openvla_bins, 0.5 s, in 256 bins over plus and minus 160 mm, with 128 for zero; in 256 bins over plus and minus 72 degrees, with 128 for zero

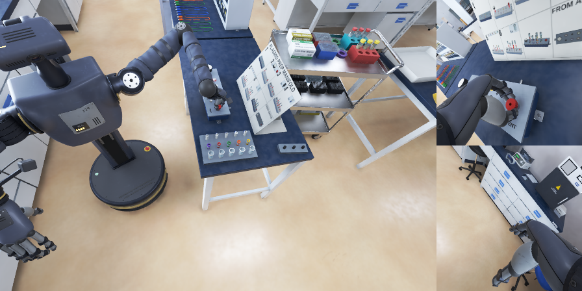R -483 233 543, -9 50 86, 58 73 -36, 96, tips 15 -12 123, 21 106 124, 4 106 125, -13 107 122, -28 104 102. L 3 -207 1032, -10 50 86, -52 71 -48, 19, tips 16 -29 124, 24 -62 125, 6 -63 125, -10 -43 56, -22 -41 51. Base. Camera 1663, 9 -50 -86

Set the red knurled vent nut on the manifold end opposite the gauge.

128 128 128 128 128 128 255 128 128 128 128 128 128 128 128 128 128 128 128 128 128 128 128 130 131 126 138 144 9 127 127 128 128 128 128 128 128 128 128 128 128 128 128 128 128 128 128
